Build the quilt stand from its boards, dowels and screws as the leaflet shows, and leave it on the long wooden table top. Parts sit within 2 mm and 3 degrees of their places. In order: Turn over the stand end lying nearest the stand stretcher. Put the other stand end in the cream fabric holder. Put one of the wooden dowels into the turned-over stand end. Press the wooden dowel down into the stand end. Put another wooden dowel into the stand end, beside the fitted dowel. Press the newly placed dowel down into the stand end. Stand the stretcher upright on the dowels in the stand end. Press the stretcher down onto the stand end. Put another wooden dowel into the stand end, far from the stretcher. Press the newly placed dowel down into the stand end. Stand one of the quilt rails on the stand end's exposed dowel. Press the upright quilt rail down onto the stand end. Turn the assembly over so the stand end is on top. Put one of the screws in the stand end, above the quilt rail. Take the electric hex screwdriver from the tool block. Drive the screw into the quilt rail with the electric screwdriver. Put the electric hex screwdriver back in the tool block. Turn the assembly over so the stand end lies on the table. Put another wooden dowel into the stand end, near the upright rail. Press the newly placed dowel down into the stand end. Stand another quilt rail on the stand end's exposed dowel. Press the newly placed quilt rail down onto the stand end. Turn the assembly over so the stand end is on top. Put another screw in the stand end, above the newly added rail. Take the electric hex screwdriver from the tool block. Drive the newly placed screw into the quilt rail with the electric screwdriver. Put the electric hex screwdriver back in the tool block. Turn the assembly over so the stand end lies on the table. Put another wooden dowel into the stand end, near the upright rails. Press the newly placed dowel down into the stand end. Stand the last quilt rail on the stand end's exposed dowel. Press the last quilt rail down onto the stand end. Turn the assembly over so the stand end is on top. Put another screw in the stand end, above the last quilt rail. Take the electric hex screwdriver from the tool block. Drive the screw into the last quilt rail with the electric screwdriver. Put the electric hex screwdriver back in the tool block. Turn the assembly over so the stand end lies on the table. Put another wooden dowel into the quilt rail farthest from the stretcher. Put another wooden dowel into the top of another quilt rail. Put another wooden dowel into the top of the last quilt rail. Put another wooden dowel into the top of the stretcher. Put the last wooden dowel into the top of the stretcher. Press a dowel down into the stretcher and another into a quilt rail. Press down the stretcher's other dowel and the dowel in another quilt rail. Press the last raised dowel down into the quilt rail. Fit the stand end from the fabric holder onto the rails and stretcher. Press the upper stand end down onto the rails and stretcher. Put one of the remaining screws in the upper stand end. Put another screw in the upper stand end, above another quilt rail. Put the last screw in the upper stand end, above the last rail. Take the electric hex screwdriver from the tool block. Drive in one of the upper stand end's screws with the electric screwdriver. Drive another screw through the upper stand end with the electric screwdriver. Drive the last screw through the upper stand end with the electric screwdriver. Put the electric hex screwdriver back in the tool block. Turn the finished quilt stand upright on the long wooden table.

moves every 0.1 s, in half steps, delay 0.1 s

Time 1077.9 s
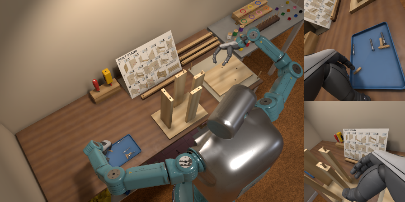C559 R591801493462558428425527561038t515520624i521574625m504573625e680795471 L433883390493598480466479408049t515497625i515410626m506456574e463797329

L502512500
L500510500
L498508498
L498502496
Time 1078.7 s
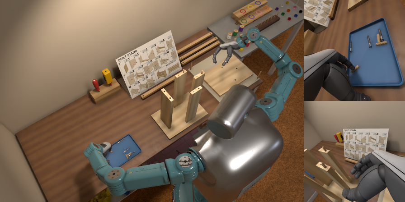C559 R592801493462558428425527561038t515520624i521574625m504573625e680795471 L432885388492598481466479408049t515497625i515409626m506456574e463797328

L495498490
L498492496
L500482500
L502472502
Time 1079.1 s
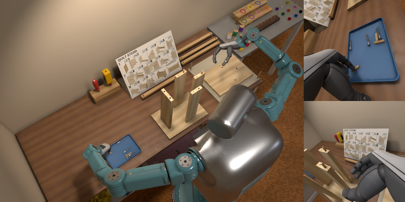C559 R591801493462558428425527561038t515520624i521574625m504573625e680795471 L431883386492598480466479408049t515497625i515410626m506456574e463797326

L502464504
L502462504
L500476502
hold
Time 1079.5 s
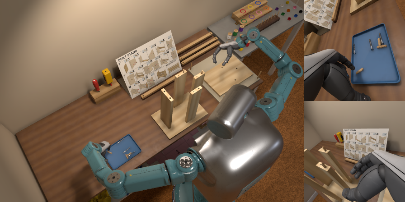C559 R592801493462558428425527561038t515520624i521574625m504573625e680795471 L431876387492598480466479408049t515497625i515410626m506456574e463794324

hold
hold
L502500500
hold
hold
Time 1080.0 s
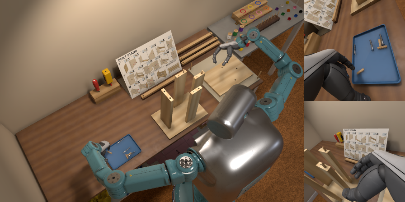C559 R592801493462558428425527561038t515520624i521574625m504573625e680795471 L432876387492598480466479408049t515497625i515410626m506456574e463794324

L502502502500510502500t500497497i500504494
L504502504499522506500t500492490i500510485
L507502507499534508500t501488483i501511483
L509504507501542510500i501509488
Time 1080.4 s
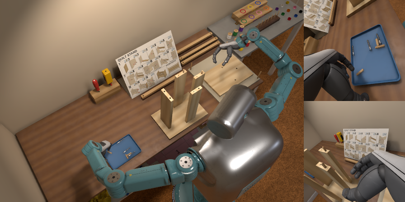C559 R592801493462558428425527561038t515520624i521574625m504573625e680795471 L432877388485597482451477416032t516486612i516422610m506456574e463794325

L509504509501548512500t500490491i501510496
L511504511501552514500t500490496i501510499
L511502513501554514500t501490499i502512500
L511502513501554512500t502491500i501505500e496496518
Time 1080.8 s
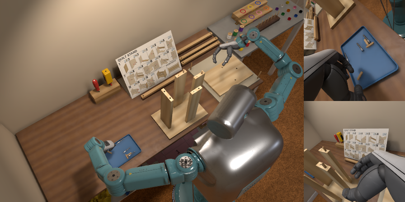C559 R592801493462558428425527561038t515520624i521574625m504573625e680795471 L434877390472595490429472436017t517476606i517433608m506456574e463795328

L509502513501554512500t501494500i501505500
L511502515501554510500t500496500
L511502515503554510500t499504499i500504499
L511502515503554510500t500495496i501511495m500500498
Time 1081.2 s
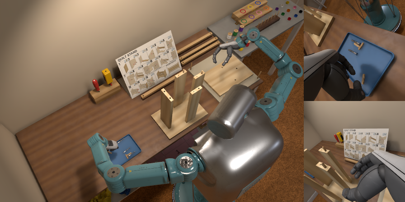C559 R592801493462558428425527561038t515520624i521574625m504573625e680795471 L436878394463593505412466467009t517471607i518438608m506456574e462795331

L511502517503556510500t501498500i499500500m499500500
L513502517503556508500t501498501i500497501m500500501
L513502517503556508500t500500501i499495502m500500501
L515500517503558508500
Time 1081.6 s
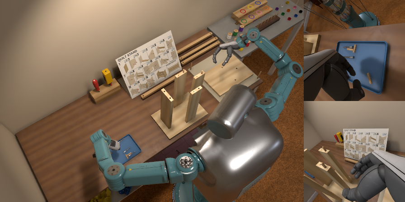C559 R592801493462558428425527561038t515520624i521574625m504573625e680795471 L438878398462590523408461503006t518469606i518438607m506456574e462795334

L514500519503558508500
L516500519503556506500
L516500519505556506500
L517500517505556506500
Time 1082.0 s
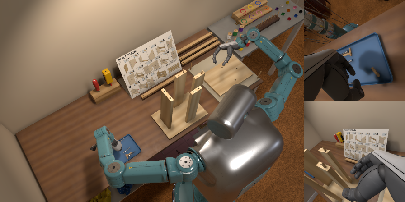C559 R592801493462558428425527561038t515520624i521574625m504573625e680795471 L442878403472586542422454542006t518468606i518438607m506456574e462796336

L517500515503556506500e499494514
L519498518504556504500
L519498518504556502500
L519498516504556502500
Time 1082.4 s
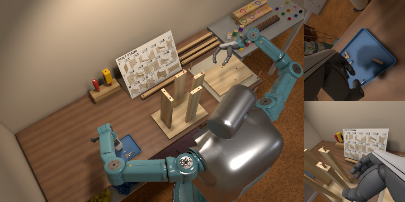C559 R592801493462558428425527561038t515520624i521574625m504573625e680795471 L446878407487585552443451566006t518468606i518438607m506456574e462795339

L519500514504554502500
L521500514504554502500
L519502512502554504500
L514504505497554506500
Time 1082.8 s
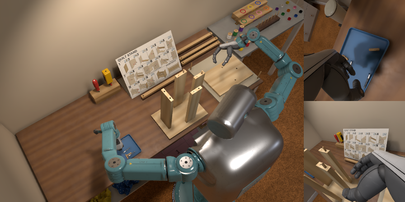C559 R592801493462558428425527561038t515520624i521574625m504573625e680795471 L451878409507583555474448581006t518468606i518438607m506456574e462796342

L499514490487550509500
L484526477477544516500
L471530467470540522500
L465526465466538523500e504500543
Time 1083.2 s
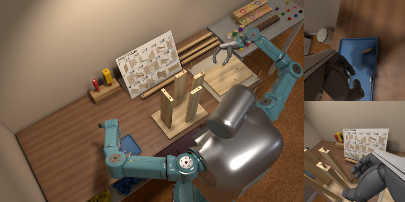C559 R592801493462558428425527561038t515520624i521574625m504573625e680795471 L449882405514591539508460591006t518468606i518438607m506456574e462797348

L461518465462538523500
L459512466462536523500
L462506473466530521500
L468500479472524518500
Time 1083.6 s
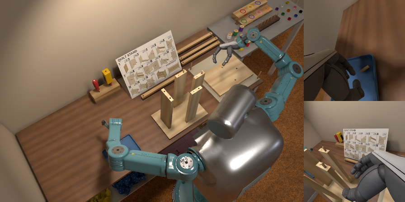C559 R591801493462558428425527561038t515520624i521574625m504573625e680795471 L440886396504600508538491592006t518468606i518438607m506456574e464797356

L477498486481518512500
L487500491487512507500
L492500495494504503500
L498500498498500502500
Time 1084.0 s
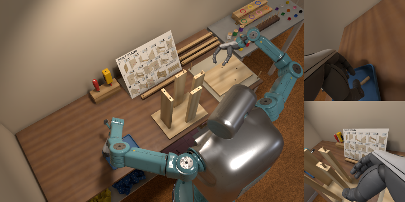C559 R592801493462558428425527561038t515520624i521574625m504573625e680795471 L437885394500600500545500589006t518468606i518438607m506456574e464797359

hold
hold
hold
L502516500500502500500
L502530502
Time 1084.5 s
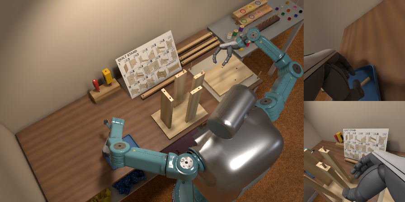C559 R592801493462558428425527561038t515520624i521574625m504573625e680795471 L437886394500600500545500589006t518468606i518438607m506456574e464798359

L502536502
L502530500
L502522500500502500500
L500514500
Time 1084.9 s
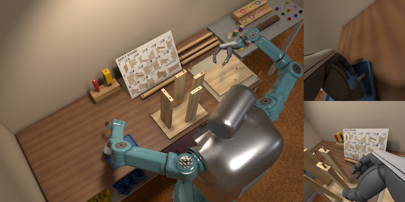C559 R592801493462558428425527561038t515520624i521574625m504573625e680795471 L438892394500600500546500589006t518468606i518438607m506456574e466802361

hold
L500502500
hold
hold
hold
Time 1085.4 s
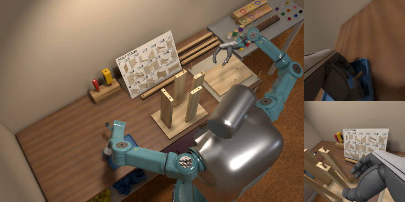C559 R592801493462558428425527561038t515520624i521574625m504573625e680795471 L437894394500600500546500589006t518468606i518438607m506456574e466802362

L500502500
hold
L500502500
Lt500500501
hold
Li500499501
hold
L500502500
Lt500498500i500502501
Lt500495500i500505500
hold
Li501505500
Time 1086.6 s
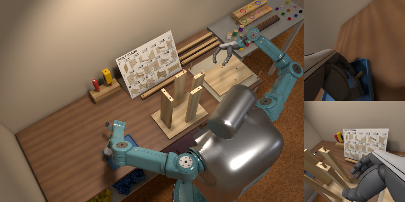C559 R592801493462558428425527561038t515520624i521574625m504573625e680795471 L437894394500600500546500589000t518464606i518442608m506457574e466802362

Li501505500
Lt500499500
Lt500502499i500500499
Lt500499498i500501498m500500497
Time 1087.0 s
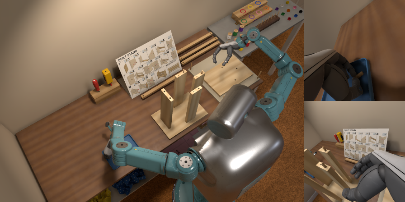C559 R592801493462558428425527561038t515520624i521574625m504573625e680795471 L437894394500600500546500589000t518464607i519445608m506457574e466802362

hold
Lt501497499i500503500m500500497
Lm500500497
L500500500m500500497
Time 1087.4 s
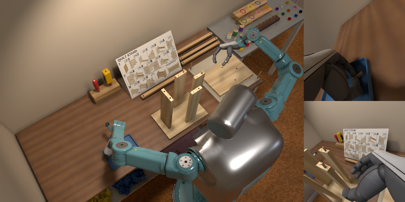C559 R592801493462558428425527561038t515520624i521574625m504573625e680795471 L437894394500600500546500589000t518464606i519445607m506456570e466802362

Lm500500497
Lt500497499i500503499m500500497
Lm500500497
L500498500t500493497i501507497m500499498
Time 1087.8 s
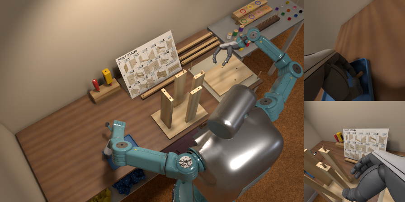C559 R592801493462558428425527561038t515520624i521574625m504573625e680795471 L437894394500600500546500589000t518463606i519446608m506456566e466802362

L500494500t501489494i502510494m500499498
L500488500m500499498
L500484500i502511493
L500480500m500500498
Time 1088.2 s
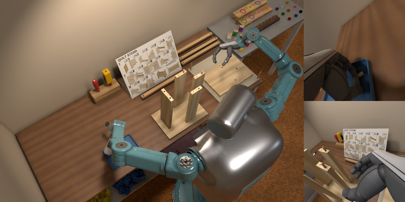C559 R592801493462558428425527561038t515520624i521574625m504573625e680795471 L438892394500600500546500589000t518462605i520446608m506455564e465801361

L500478500
L500476500
L500474500
L500482500
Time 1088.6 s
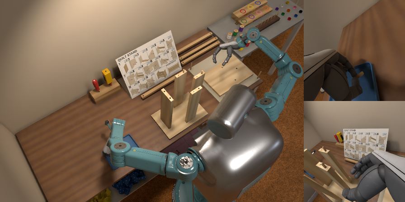C559 R592801493462558428425527561038t515520624i521574625m504573625e680795471 L438886394500600500546500589000t518462605i520446608m506455563e464798359

hold
hold
hold
R495492486503500494500 L502484504502498498500
R489484469507500487500 L505466508506496497500
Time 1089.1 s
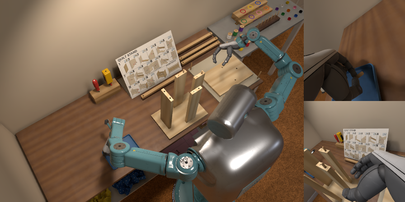C559 R591801493463559428426527561038t515520624i521574625m504573625e680794471 L438886394500600500546500589000t518462605i520446608m506455563e464797358

R482474450512500481500 L516452519515490491500
R477468438514500475500 L528446530523484484500
R474462428519500471500 L536440543532478479500
R472462425519500469500 L544434550538474475500t502490496
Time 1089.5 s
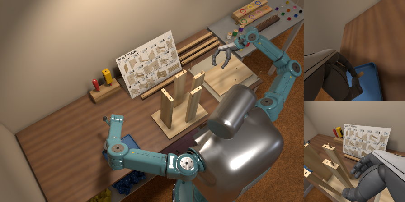C559 R588795482472570434430533564038t515520624i521574625m504573625e674792475 L442875400507599513538485591000t518462605i520446608m506455563e462792353

R474466432516500473500 L548430552538476473500
R477472444512500477500 L548428550536478473500
R485480461509500485500 L546424548534478473500
R492486475507500491500 L546422546534480473500
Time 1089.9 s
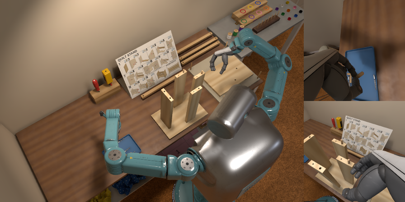C559 R583789469486581443437538568038t515520624i521574625m504573625e662787481 L452860412520589541516455588000t518462606i520446608m506455563e461787346

R497492488503500494500 L547418542532482475500
R498498496 L547416538530482474500
L547416534528484472500e500482472
L547414532528486472500e500484476
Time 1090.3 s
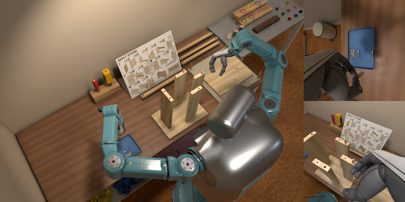C559 R583788467489582444438538569038t515520624i521574625m504573625e660785482 L462842421528572563494436576000t518462606i520446608m506455563e461784340

Re504498498 L546410526528486472500e500486472
L546408522526488472500
L545406518526488472500
L547410514524490472500
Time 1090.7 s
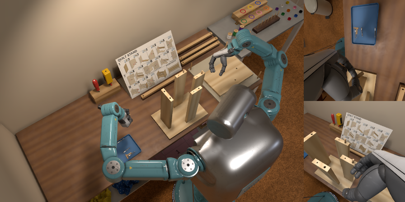C559 R583788467489582444438538569038t515520624i521574625m504573625e660785482 L472822427533552578474425561000t518462606i520446608m506455563e462782334

L545408512522490472500
L545406508522492472500
L546406502522494472500
L546410500520496472500
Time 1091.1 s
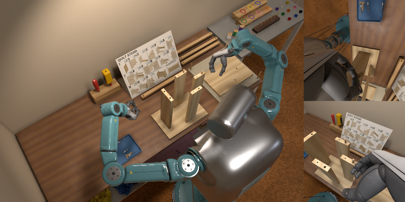C559 R583788467489582444438539569038t515520624i521574625m504573625e660785482 L482801429536532588455423546000t518462606i520446608m506455563e462780329

L554424507512500473500t502490495i501512491
L563444517502506474500e498486524
L575472533490516475500e495484558
L584492545482524476500e495486584
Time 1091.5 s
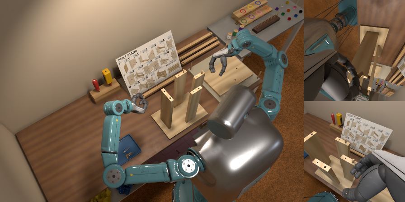C559 R583788467489582444438538569038t515520624i521574625m504573625e661785481 L497786432544520588441433545000t518462606i521446608m506455563e462778334

L592506550476526478500e501490602
L594508548476526478500e507496603
L599508543476524478500e514502600
L599510539476524478500e520504596
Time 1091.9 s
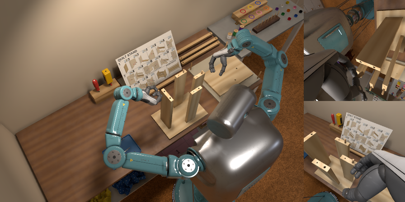C559 R583788467489582444438538569038t515520624i521574625m504573625e660785482 L515787441561525576441450564000t518462606i521446608m506455563e463777355

L601508539478522478500
L601508537478520478500
L604508531478520478500
L604508527480520478500
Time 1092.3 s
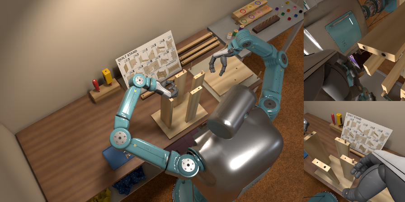C559 R583788467489582444438538569038t515520624i521574625m504573625e660785482 L536789448576526560447471580000t518462606i521446608m506455563e470779375

L602510523480518478500
L597512518482516480500
L573522512487512485500
L547530508491508491500t503490495i501512491
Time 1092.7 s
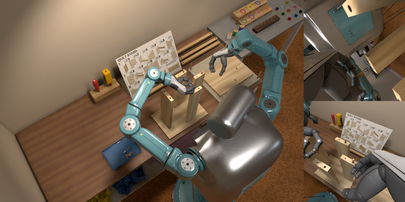C559 R583788467489582444438538569038t515520624i521574625m504573625e660785482 L558791452586521546455491589000t518462606i521446608m506455563e479785389

L522530504
L508524501498502498500
L502514498t501491496i502511492
hold
